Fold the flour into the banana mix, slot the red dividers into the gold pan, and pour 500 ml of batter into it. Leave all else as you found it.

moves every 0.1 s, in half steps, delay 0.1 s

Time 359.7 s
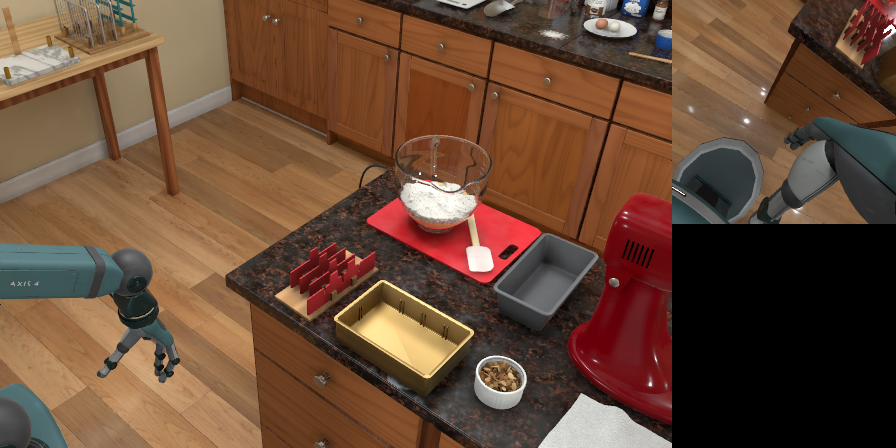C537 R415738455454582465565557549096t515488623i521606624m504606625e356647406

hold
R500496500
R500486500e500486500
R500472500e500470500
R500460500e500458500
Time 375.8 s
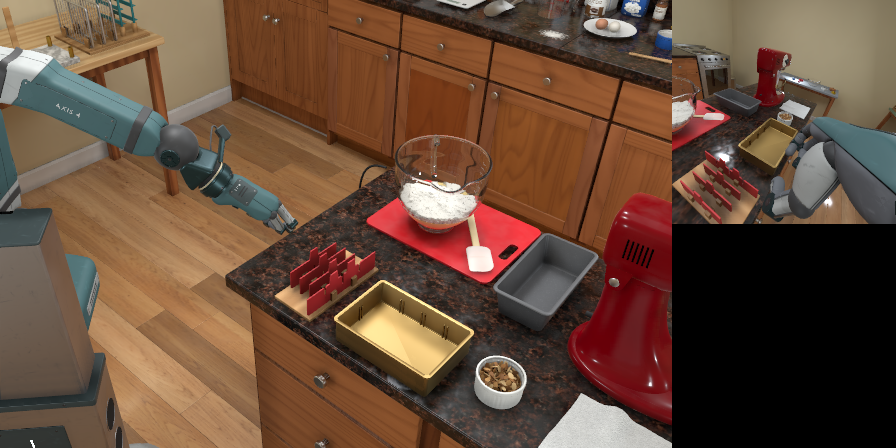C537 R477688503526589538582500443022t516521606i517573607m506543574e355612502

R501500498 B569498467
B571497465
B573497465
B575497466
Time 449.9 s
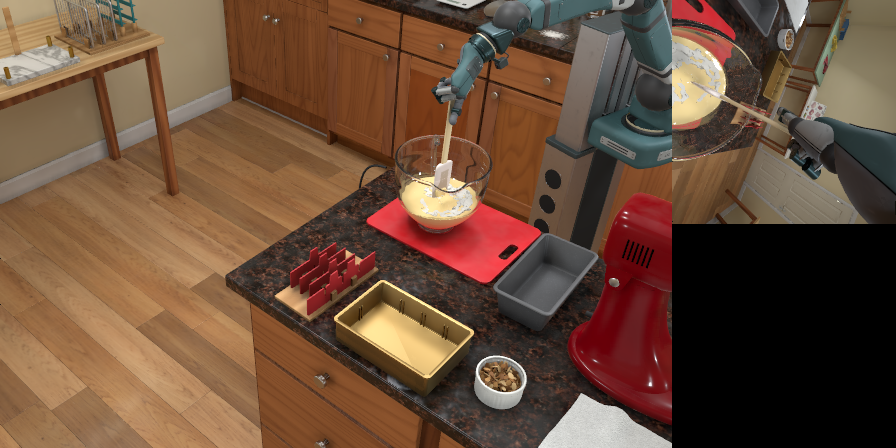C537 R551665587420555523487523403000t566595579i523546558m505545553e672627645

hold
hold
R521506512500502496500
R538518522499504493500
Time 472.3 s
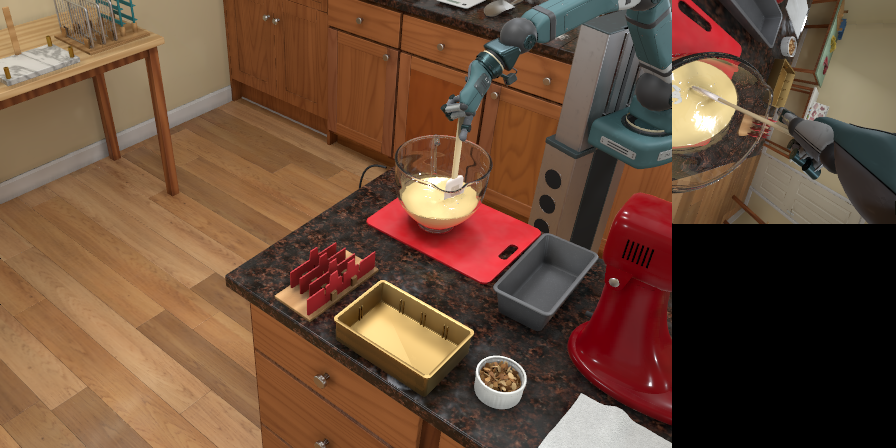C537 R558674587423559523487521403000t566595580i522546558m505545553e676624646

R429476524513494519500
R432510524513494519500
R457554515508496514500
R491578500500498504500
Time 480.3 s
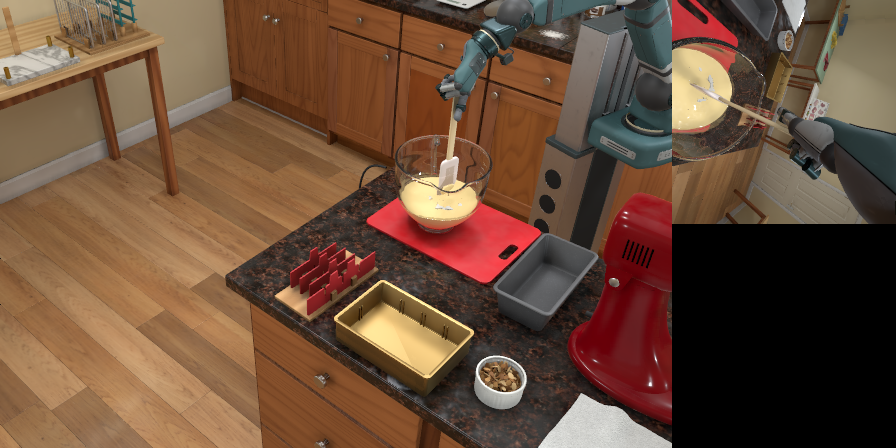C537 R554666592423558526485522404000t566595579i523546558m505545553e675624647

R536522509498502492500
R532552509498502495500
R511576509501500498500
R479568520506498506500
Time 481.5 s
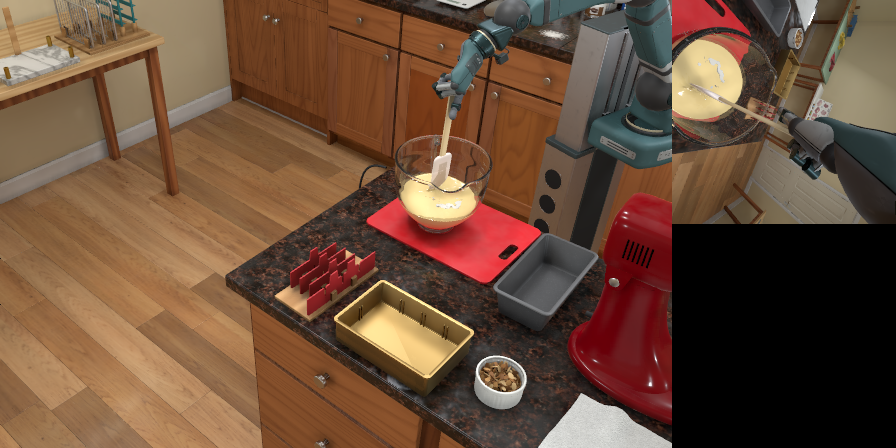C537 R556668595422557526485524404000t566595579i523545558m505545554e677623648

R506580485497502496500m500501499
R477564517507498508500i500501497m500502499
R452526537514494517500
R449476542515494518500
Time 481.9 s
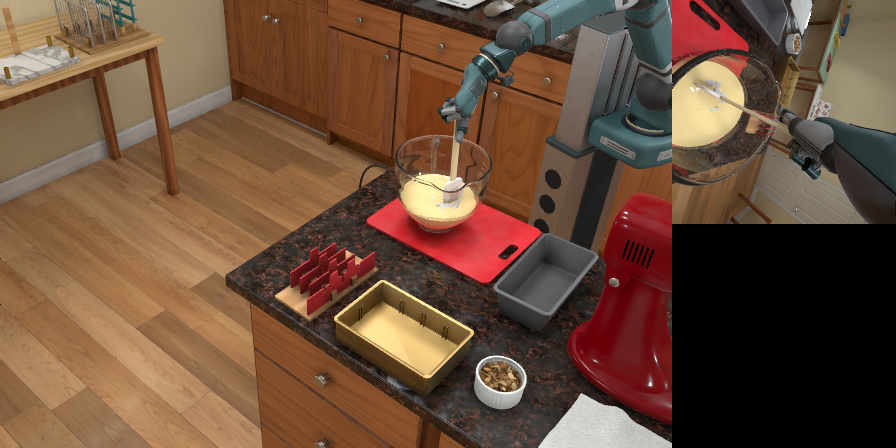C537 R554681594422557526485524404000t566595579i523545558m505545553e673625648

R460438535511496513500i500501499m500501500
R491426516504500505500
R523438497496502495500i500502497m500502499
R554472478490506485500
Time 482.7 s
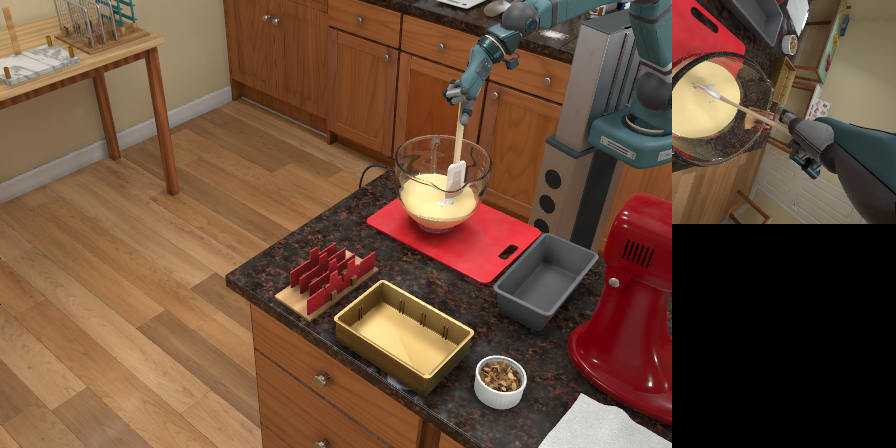C537 R560674594425560526485523404000t566595579i522546559m505545554e678622649

R453526535513496514500i501502497m500503498
R456472537513494514500
R469436526510496510500
R491430495501500503500m500502499
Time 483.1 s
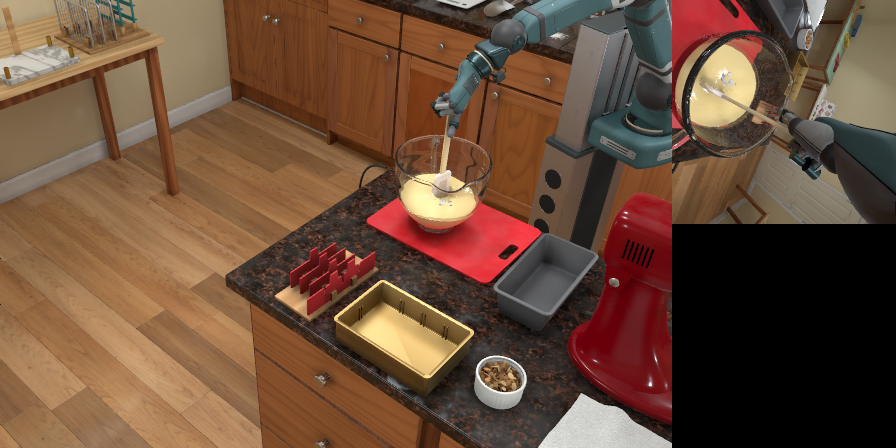C537 R552676600420552528485529405000t566595579i523546558m505545553e675624650

R511450465491502495500
R525484439485504489500i500501499m500501500
R531518433483506486500m500501499
R520560452488504489500
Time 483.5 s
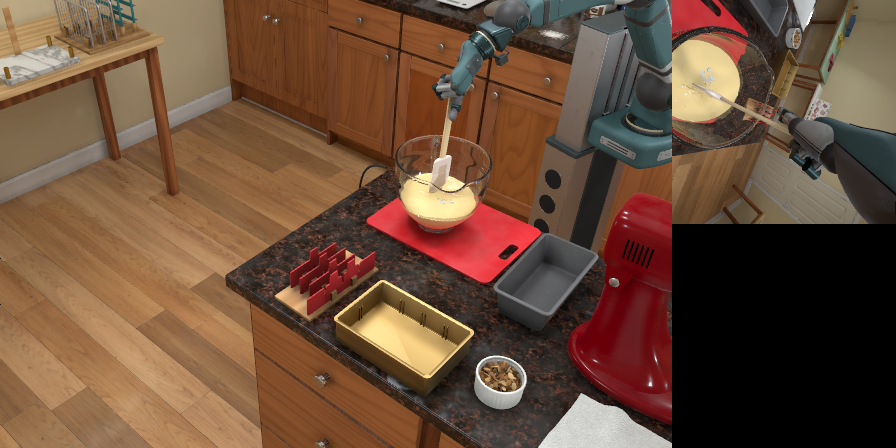C537 R554669592422558526485523404000t566595579i523546558m505545553e675625647

R503582483497502498500i500501499m500501500
R476570514507496508500i500502497m500502499
R453532535514494517500
R443484544515494518500
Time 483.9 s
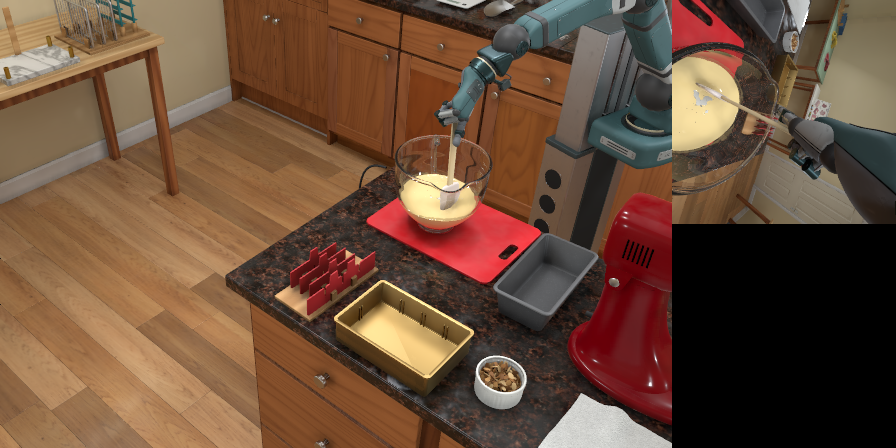C537 R552682591422557525485522404000t566595579i523546558m505545553e671627646

R448444544514496517500i500501499m500501500
R476424526509498509500m500501499
R509424508500500500500m500501500
R551452487492504489500i500501497m500502499
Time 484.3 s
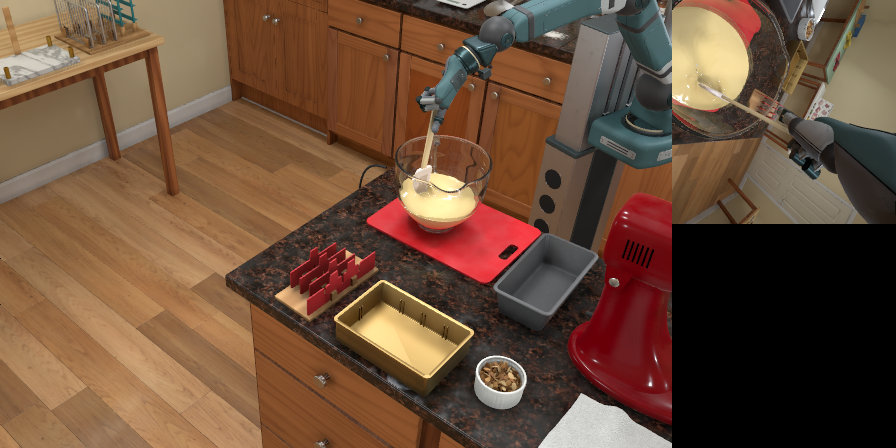C537 R545671597417549527486528405000t566595579i523546559m505544553e671627648

R575490476486508481500i500501499m500501500
R567536478487508481500
R542566487493504487500i500501499m500501499
R504572505502500497500
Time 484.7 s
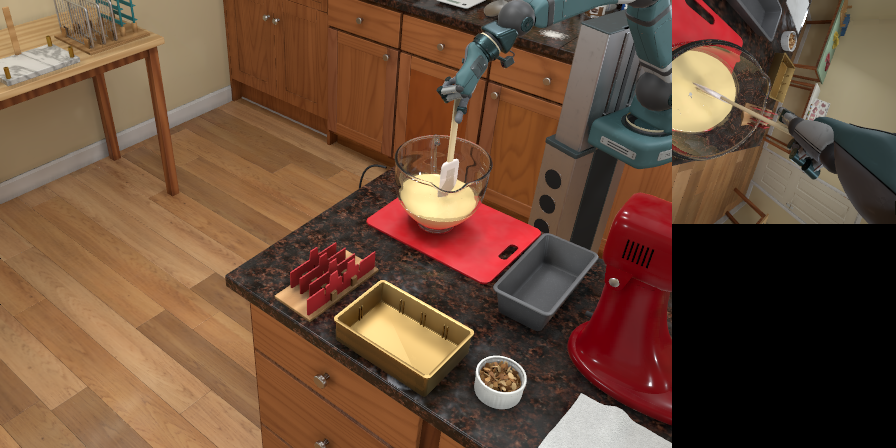C537 R558672593424560526484522404000t566595579i523546559m505545554e677623648

R477554521508498507500i501502496m500503498
R454512536513496514500
R447468541514494517500
R465432526509496512500i500501499m500501499
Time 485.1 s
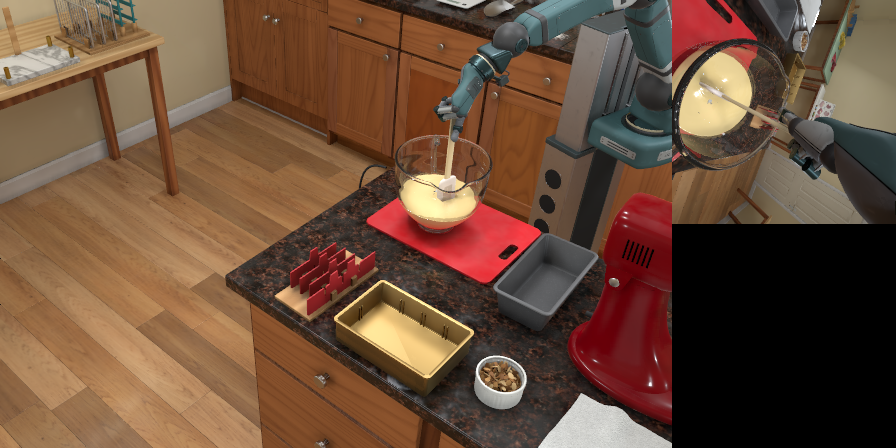C537 R553680597421555527485526405000t566595579i523546558m505545553e675624649

R489420503503498504500m500501500
R506438478495500497500i500501497m500502499
R511470465492502493500i500501499m500501500
R508492474494502494500
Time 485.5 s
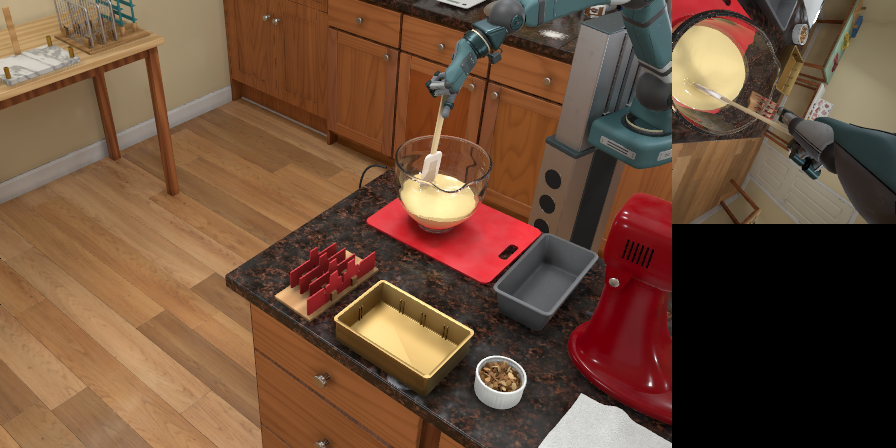C537 R550665597419552527486527405000t566595579i523545558m505545553e674625648

R503498490i500501499m500501499
hold
Ri500501497m500502499
hold
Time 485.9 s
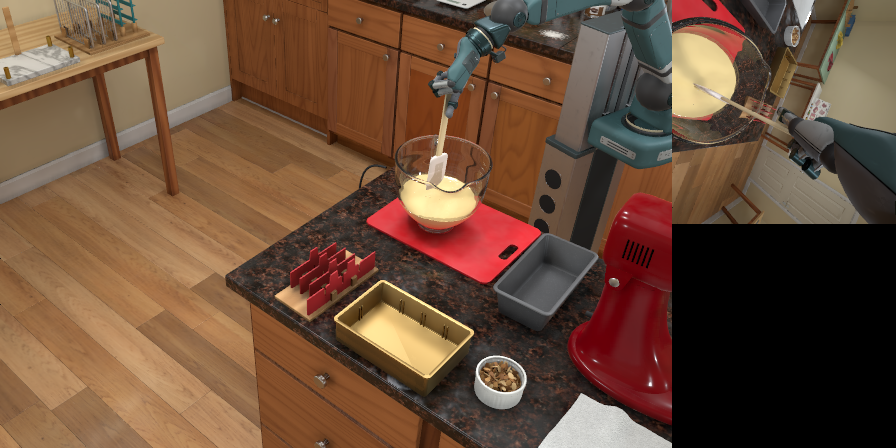C537 R551665595420554527485525404000t566595579i523546559m505544553e673625648

hold
hold
hold
R499506518503500504500
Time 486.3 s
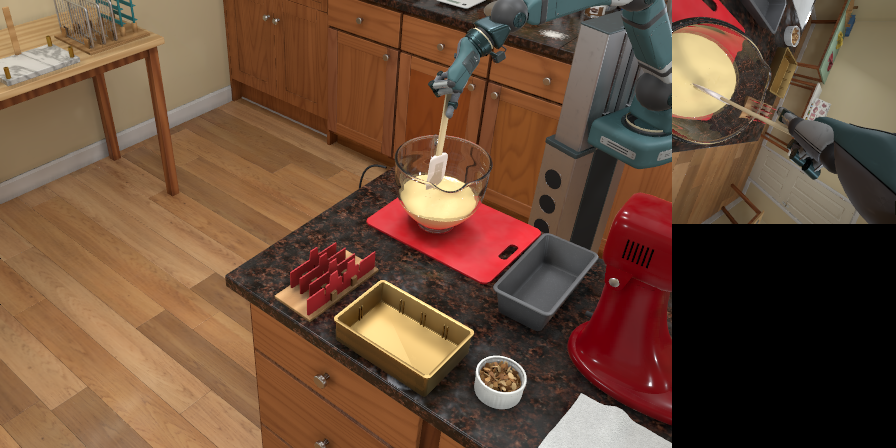C537 R551665595420554527485525404000t566595579i523545558m505545553e673625648

R501518535506500506500
R503546531
R507574513
R522576485495502493500
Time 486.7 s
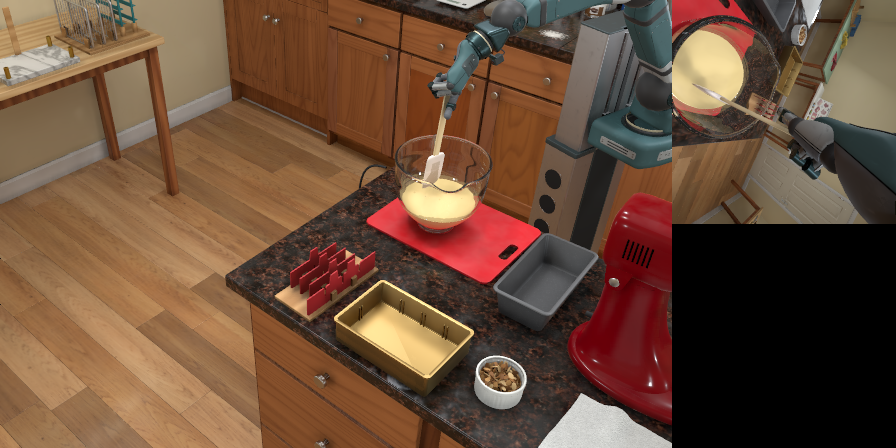C537 R551670600419551528485527405000t566595579i523545558m505545553e675624650

R541554468490504485500
R553508459486506483500i500501499m500501500
R550468459486506483500i500501500
R520438472493502492500
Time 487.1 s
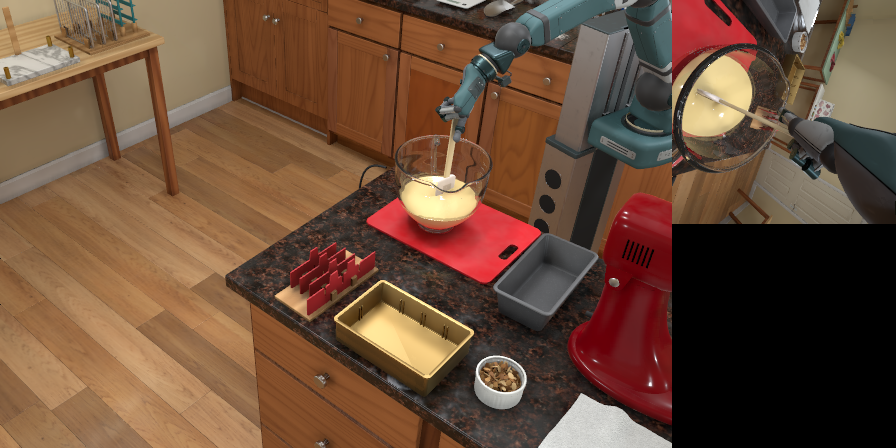C537 R558681595423559526484523404000t566595580i523545558m505545554e677623649

R484426488499498502500
R442446497505496512500
R417476501510494519500
R421518502510494519500
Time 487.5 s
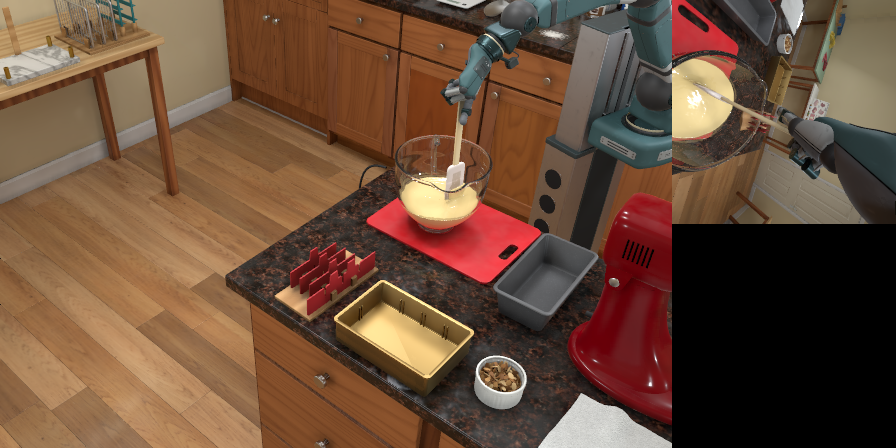C537 R555668592423559525484521404000t566595580i523545559m505545554e676624647

R448550498506496515500i501502496m500503498
R489568491500498504500
R521568480494502494500
R547538462487504486500i500502497
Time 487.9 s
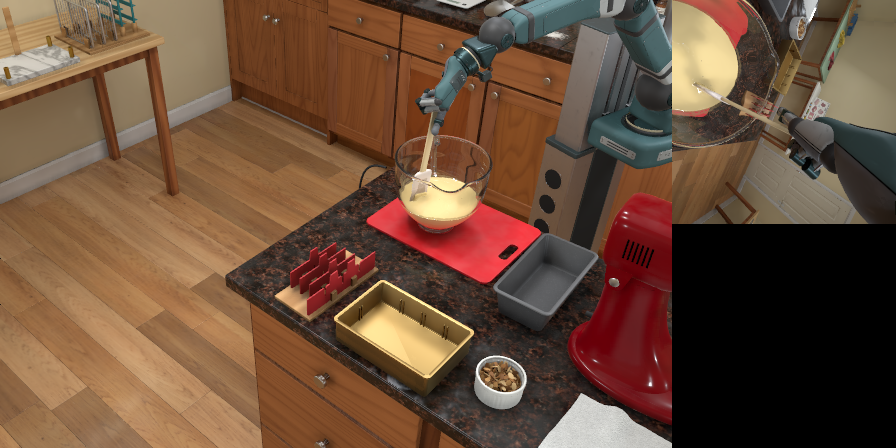C537 R544676591418551525485524404000t566595580i523546558m505545554e668630645

R560498451483506481500m500502499
R547452465487504486500i500501499m500501500
R519424490496502495500m500501499
R484432528506498506500
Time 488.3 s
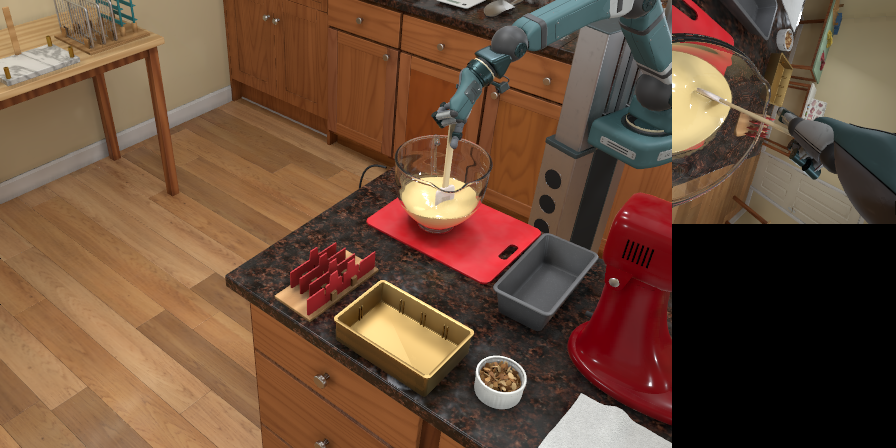C537 R554675583424561523484517403000t566595580i523545558m505545554e672627644

R464460556515496513500
R459498562517494514500i500502497m500503499
R467530550515496513500
R485564526508498507500
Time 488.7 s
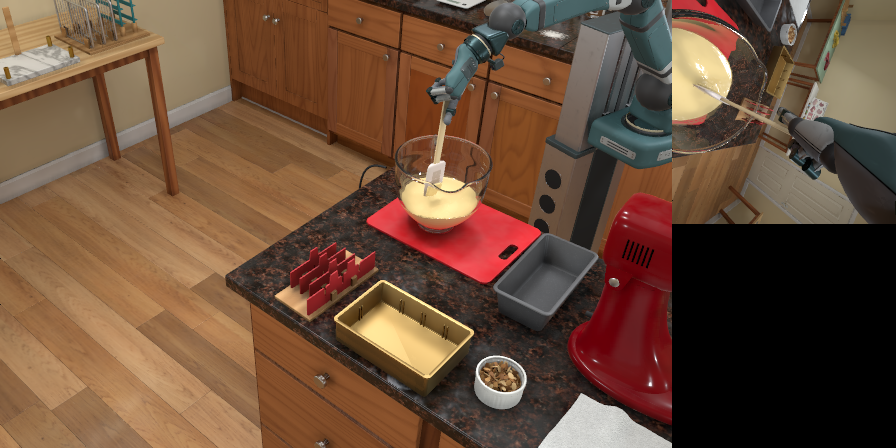C537 R548668593419553526485524404000t566595580i523545558m505545553e671627646

R508580502498500499500m500502499
R538566473490504490500
R560532454483506481500
R562482450484506480500i500501499m500501500
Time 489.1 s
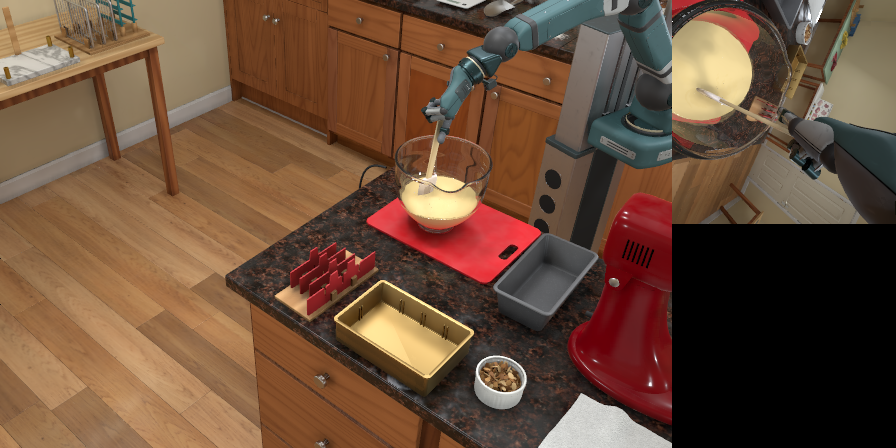C537 R551683592420555525485523404000t566595580i523545558m505545554e673626646

R548442460488506484500m500501499
R515424486497502494500
R481428513504498505500
R451452539512496516500
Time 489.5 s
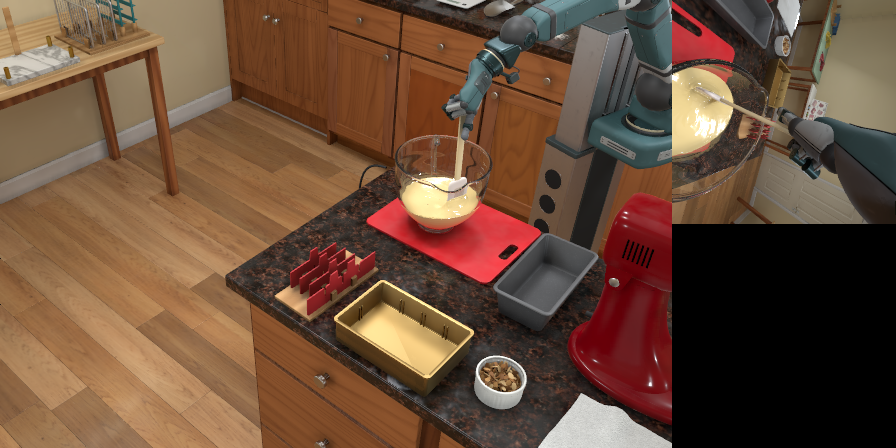C537 R558673587426563524484518403000t566595580i523545558m505545554e676625646

R434482552516494520500i501502497m500503499
R446522543515494518500
R467552523510496510500
R481556489501498503500
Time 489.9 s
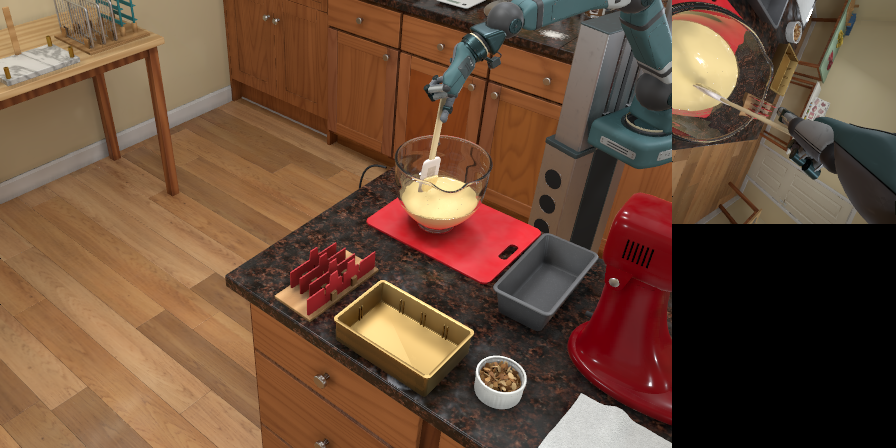C537 R547669595418551526485526404000t566595580i523546558m505545554e672626647

R490542460492500498500i500502497
R520528445485504489500
R552516449484506484500
R572506490490504485500m500502498
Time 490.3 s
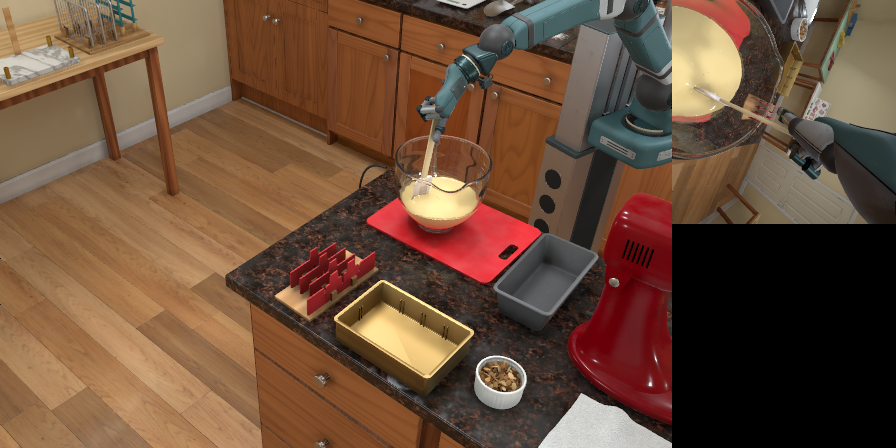C537 R546679589419554525485522404000t566595580i523545558m505545554e668630644

R567504535500504488500i500501498m500501499
R525496562510500499500i500501500m500501500
R476490562516496512500
R442486534514494515500
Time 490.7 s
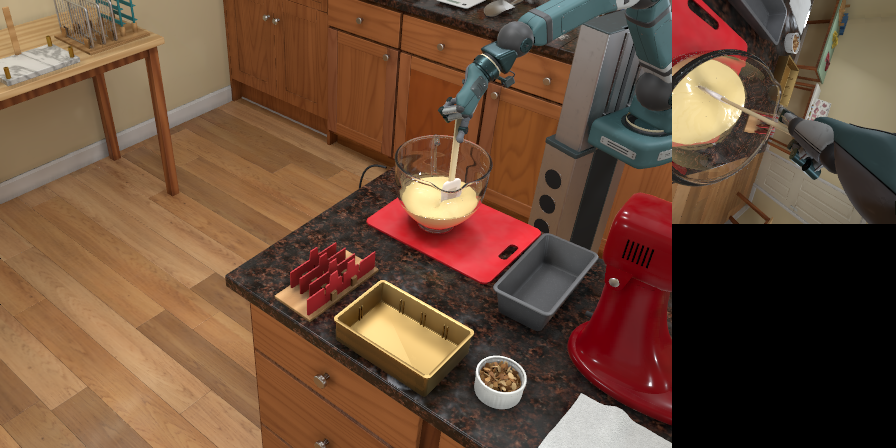C537 R557679594423559526484522404000t566595579i523545558m505545553e676624648

R435478502508496514500
R458450490502498508500i500501498m500501498
R489428491i500501499m500501500
R516438488495500497500
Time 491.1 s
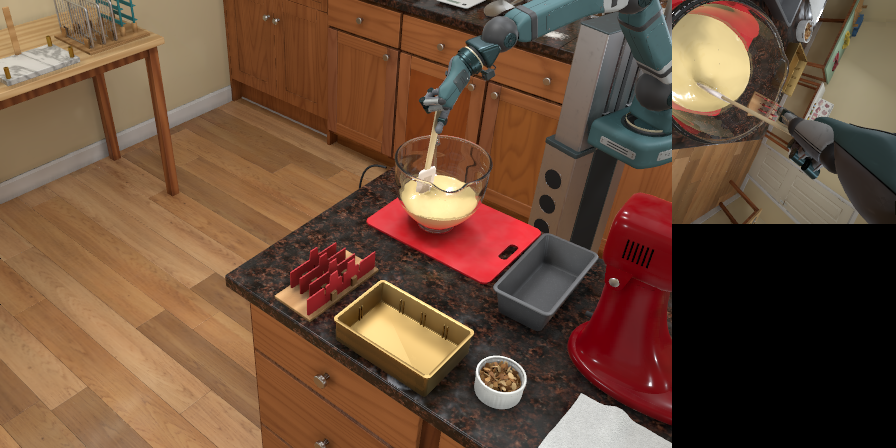C537 R546674597418550527485527405000t566595579i523546559m505545554e671627647

R527468481492502493500m500501500
R519492483494502494500
hold
hold
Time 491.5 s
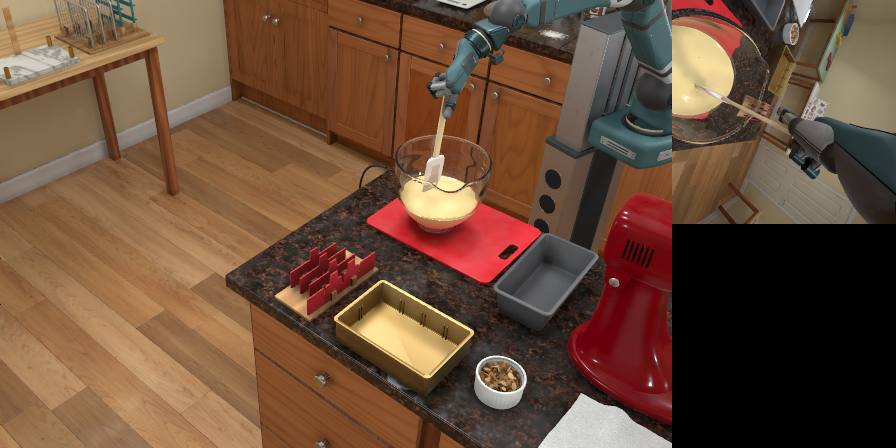C537 R549665593419553526485524404000t566595580i523546559m505545554e673626647

Ri500501496m500502498
hold
Ri500501497
Ri500501500m500501500
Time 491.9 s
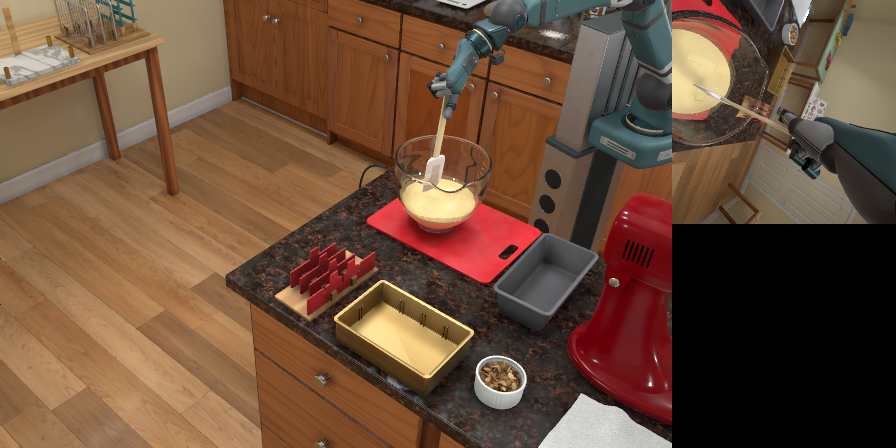C537 R550665593419553526485524404000t566595580i523545558m505545554e673626647

hold
R499492497
R501482494499500497500
R503472490i500501497m500502498
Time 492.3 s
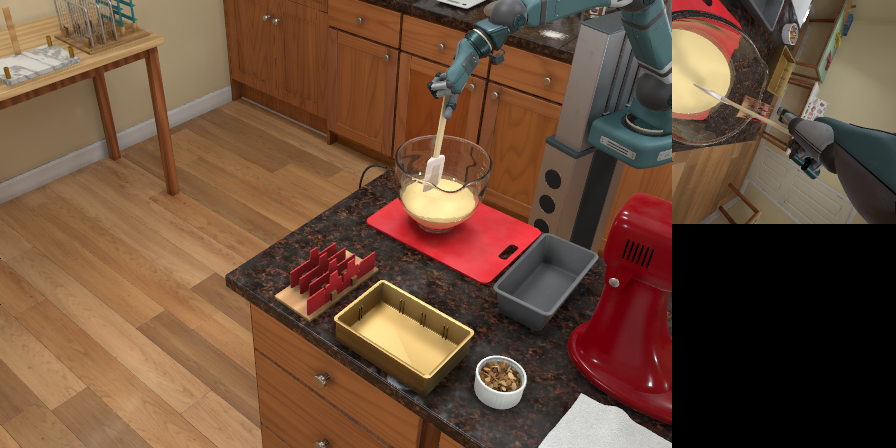C537 R549665593419553526485524404000t566595580i523545559m505545554e673626647

R503466490499500497500
R501464489497500498500
R501468489i500501500m500501500
R501478494498500499500
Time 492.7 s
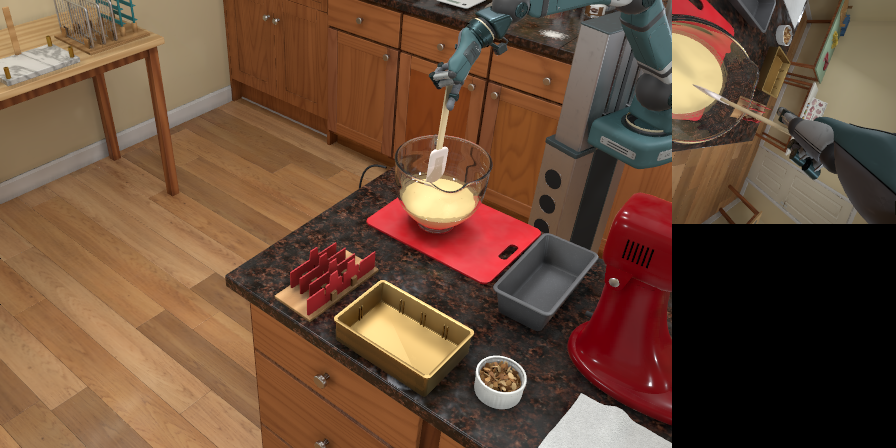C537 R550658591420555525485523404000t566595580i522545558m505545553e672627646

R501490498
hold
Ri501501496m500502498
hold
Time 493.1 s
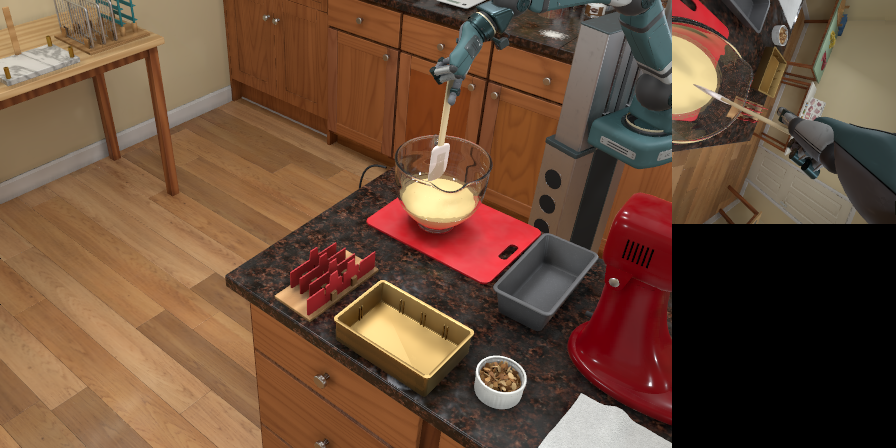C537 R550656590421555525485522404000t566595580i522546559m505545554e671627646

hold
Ri500501500m500501501
Rm500501500
hold
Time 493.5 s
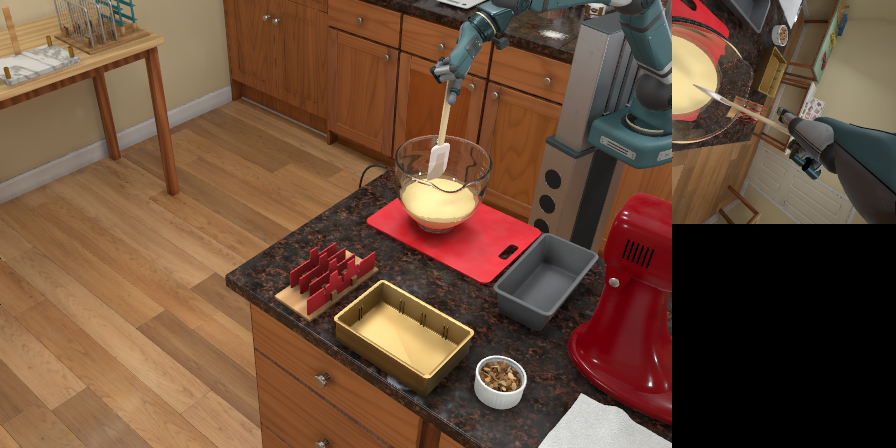C537 R550655590421555525485522404000t566595580i523545558m505545554e672627646

Ri500501500m500501500
Ri500501497m500502498
R503488499501500498500
R505472498
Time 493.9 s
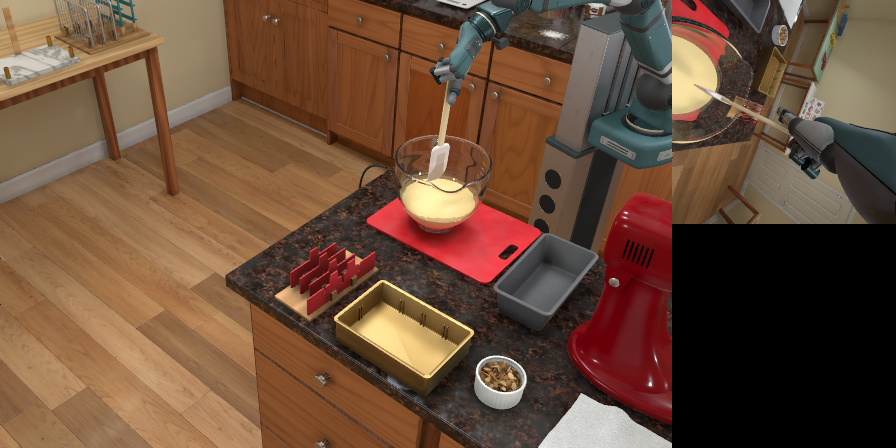C537 R550655590421556525485523404000t566595580i523545559m505545554e671627646

R510448499502498497500i500501500m500501500
R518426501506498494500
R529432505499502493500
R541458509490508494500
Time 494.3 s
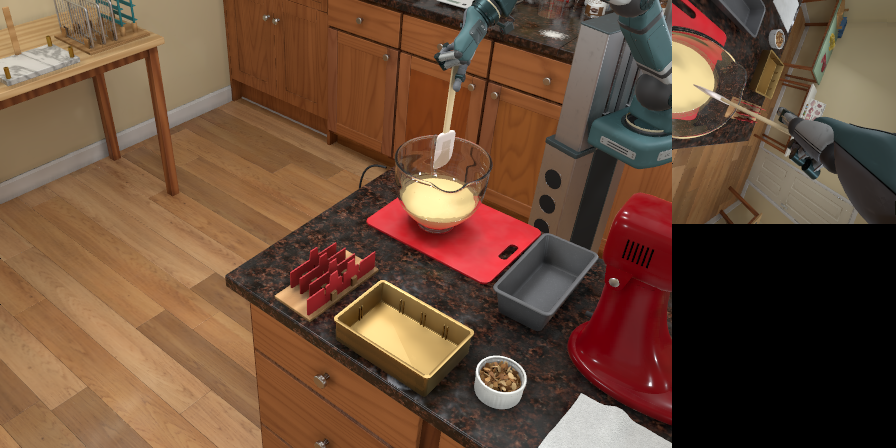C537 R552645590422557525487525404000t566595580i523545559m505545554e670628645

R558486514479514497500
R578512521468518496500i500501496m500502498
R589528525462522495500i500501500m500501500
R591532526460522494500i500501500
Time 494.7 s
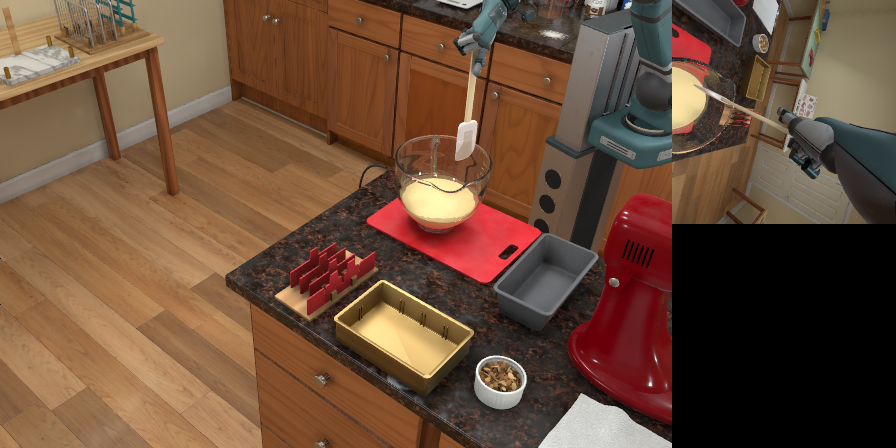C537 R566643594426564523477508403000t566595580i523545558m505545554e688617654

R587536524459522491500i500501499m500501500
R582544521459520491500i500501499
R568558518460520489500
R553572512459520486500i500501498
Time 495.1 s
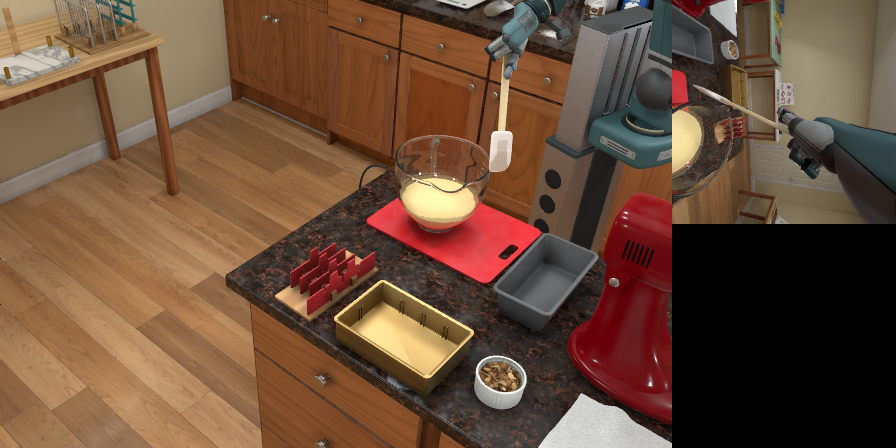C537 R582650598431571514464484408000t566595580i522546559m505545555e703613662

R537586507460520485500i501502496m500503497
R528596504461520483500
R524602502461520483500
R522604501460518485500
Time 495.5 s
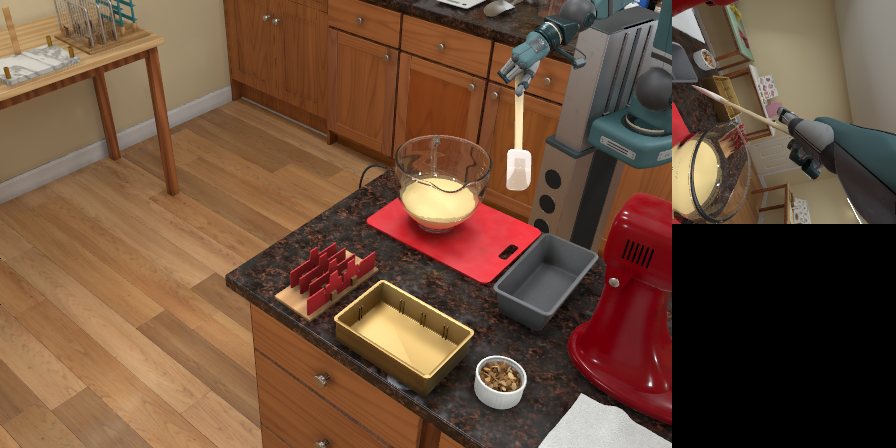C537 R592667599440580502449463423000t566595580i523546558m505545553e710612666

R520604502460518485500m500502499
R521604503460518485500
R521606503459518484500
R521604503459516484500
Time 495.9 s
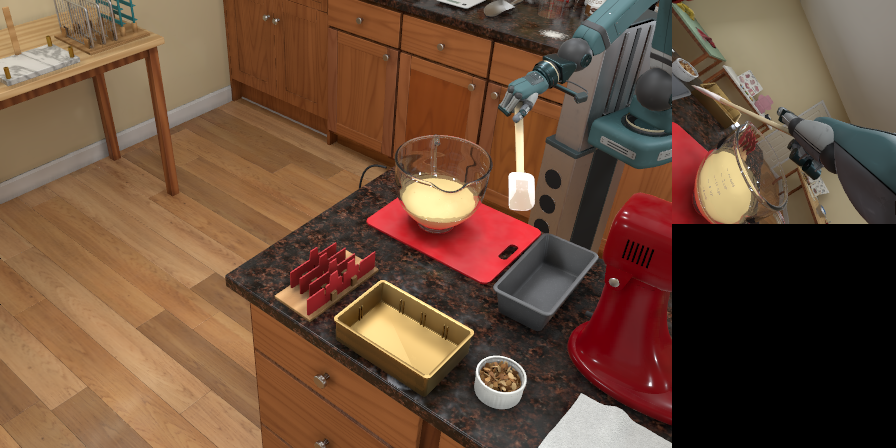C537 R597689599448584485435450444000t566595580i523546558m505545553e706612663

R521606503460516485500
R519608504460514485500
R508606502467512486500
R495602502475510491500
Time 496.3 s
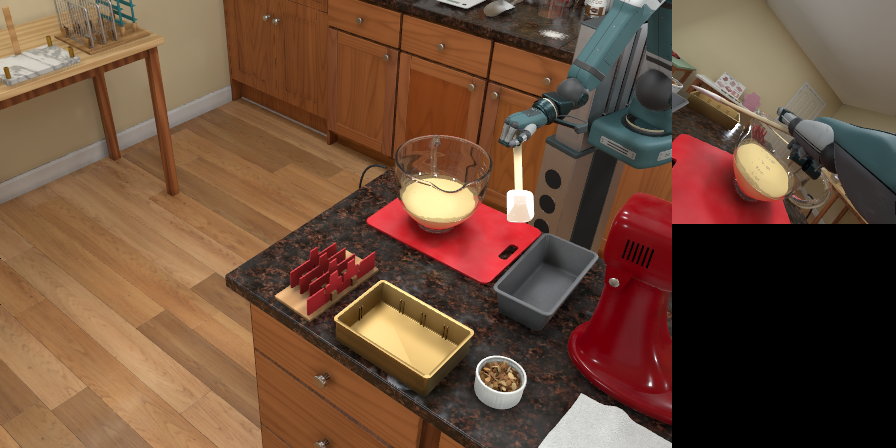C537 R601712599455582466423444468000t566595580i523546558m505545553e693615656

R484596500487506495500
R475590500494504499500
R469584501497504501500
R469576501
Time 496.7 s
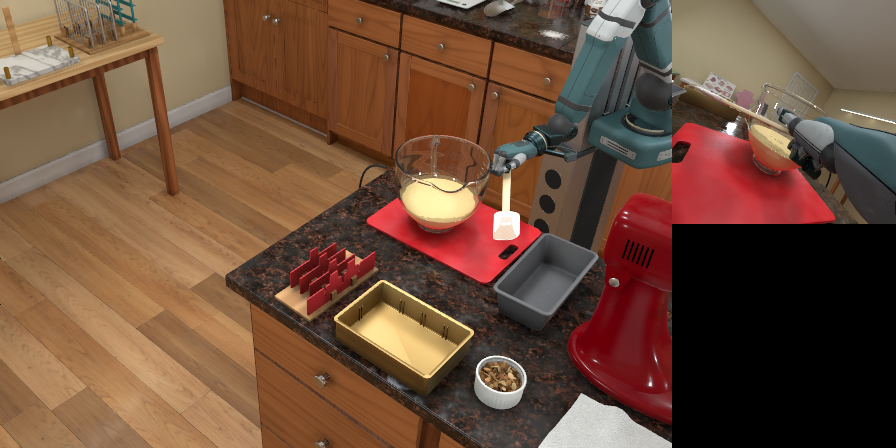C537 R599732599456580459419445479000t566595580i523546558m505545553e674626646

R475560500500502500500
R483544502500502500500i500501499m500501500
R487532502
R490530501
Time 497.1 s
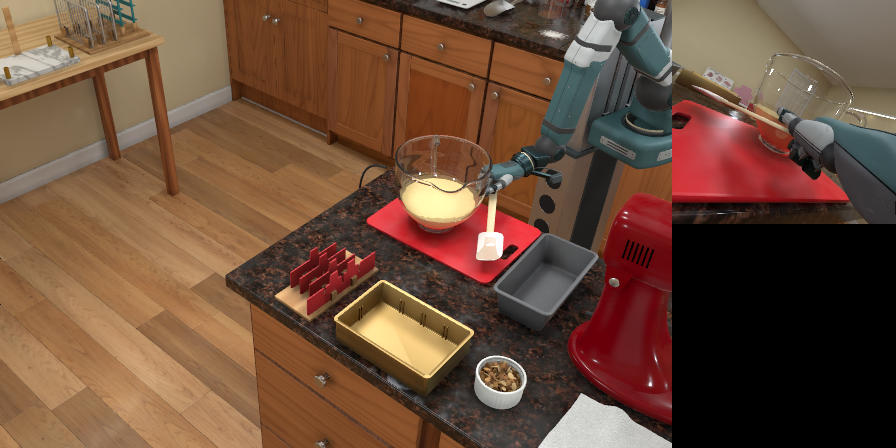C537 R593745599455580459419445481000t566595580i523546558m505545553e662636641

R491528500i500502497m500502498
R491526500i500501497
R495518502
R497508501498500499500i500501500m500501501
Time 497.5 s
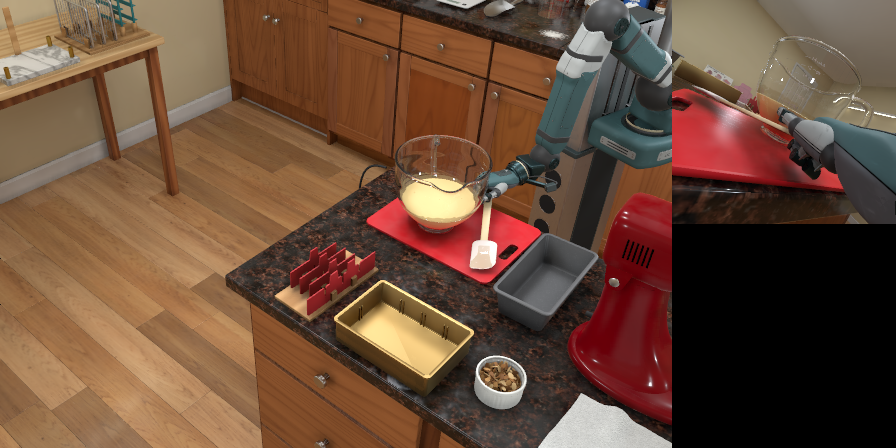C537 R591751599455579460419444482000t566595580i523545558m505545553e657641639

R500500500m500501500
R500498500500500500500
Ri500501500m500501500
R500500500i500501497m500502498
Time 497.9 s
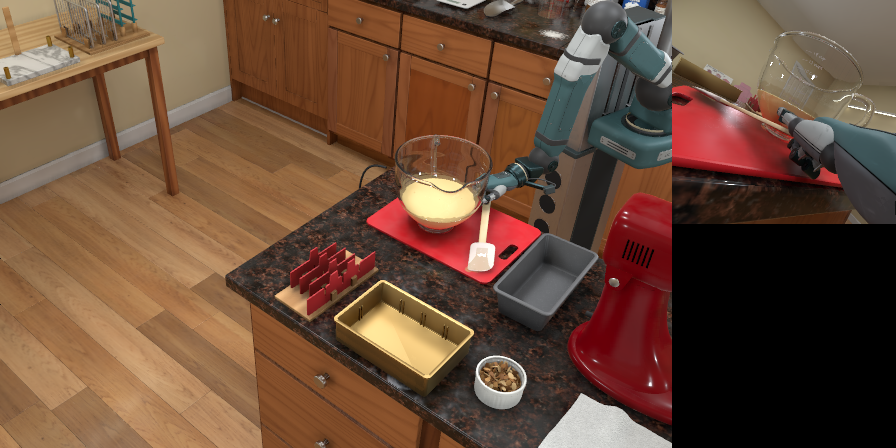C537 R591753599455579460419445482000t566595580i523545559m505545554e657642639

hold
Rm500501498
Ri500500506m500500509
Ri500507524m500506531
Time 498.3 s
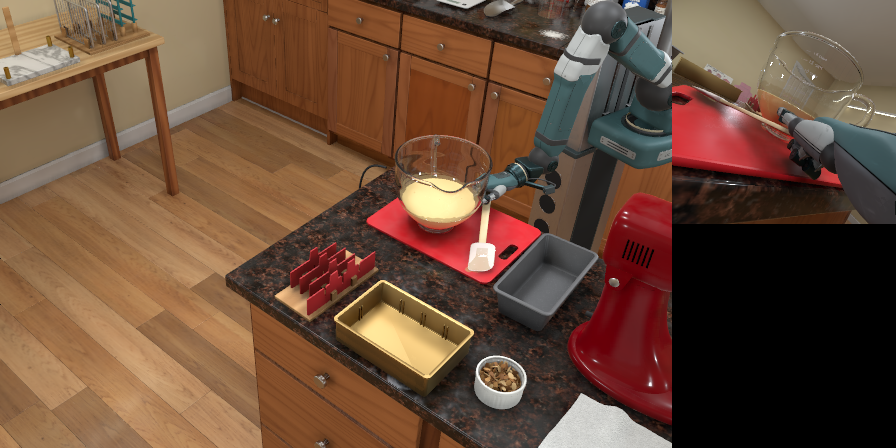C537 R591753599455580460419445482000t566595580i523545558m505544553e657642639

Ri500513530m500517541
Ri500516527m500519534
Ri500512513m500519522
Ri500507505m500510509
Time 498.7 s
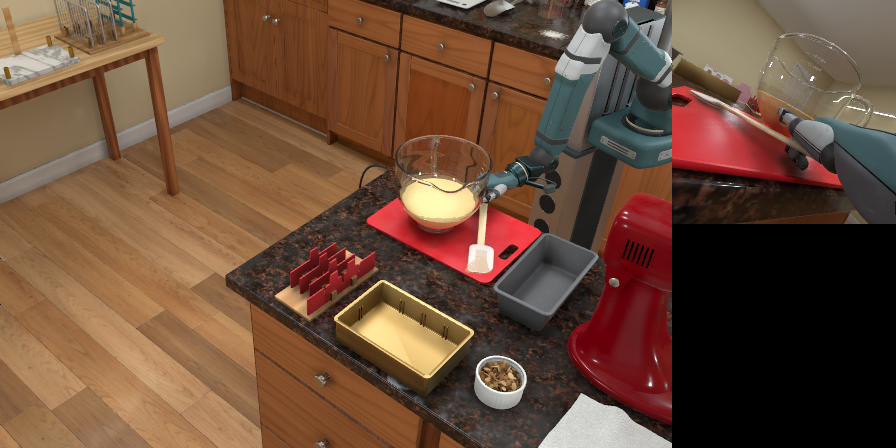C537 R591752599455579460419445482000t565595580i522555587m505556591e657642639

Rm500508506
Ri500501501
Rm500503503
Rm500500502
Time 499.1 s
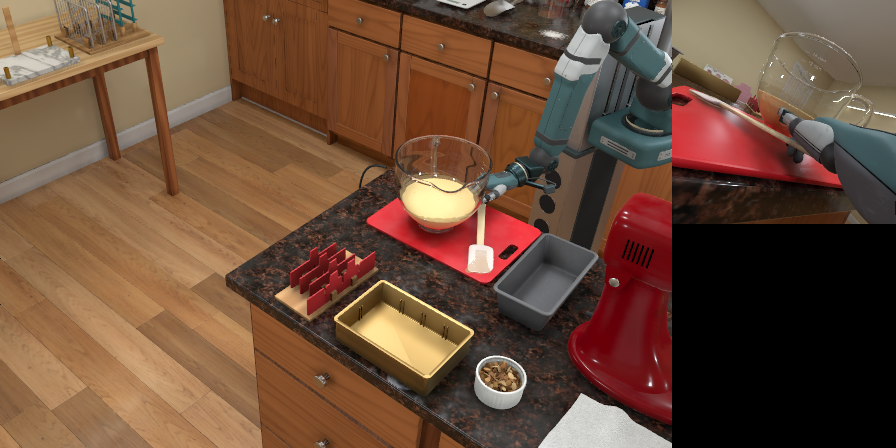C537 R591752599455579460419444482000t565595580i522562592m505567599e657642639

Rm500498501
Rm500497501
Ri500513509m500514510
R502502501i500512509m500516511
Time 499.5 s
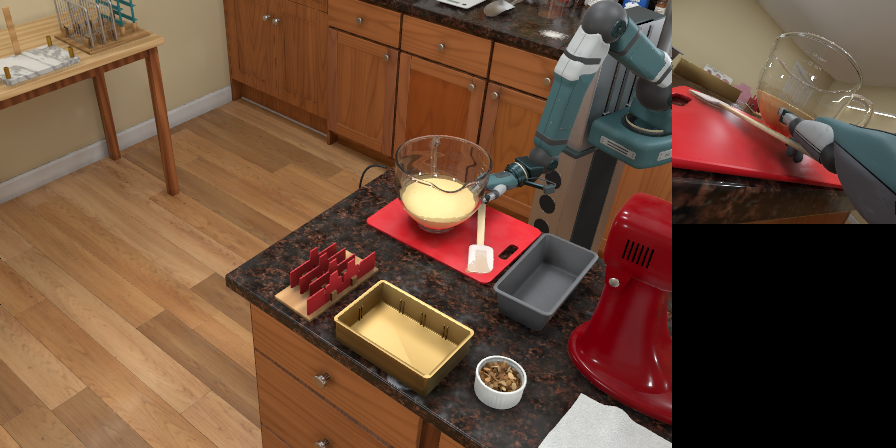C537 R591752599454579460419444482000t565595580i522562592m505567599e657642639

R502504505i500512507m499519511
R501504507500502500500i500506504m499515508
R501502510
R503500511m500504503
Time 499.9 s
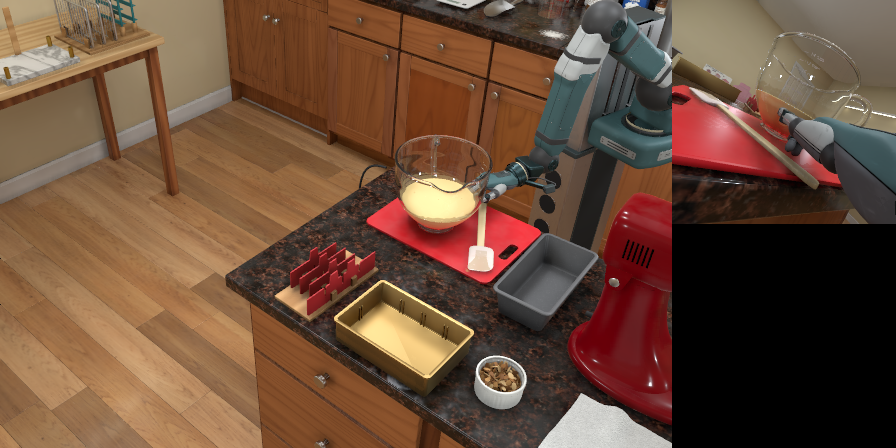C537 R591752600454579460419444482000t565595580i523575602m505587611e657642639

R502500513500502500500m500500501
R503500511m501492497
R502500508m500490496
Rm500489495
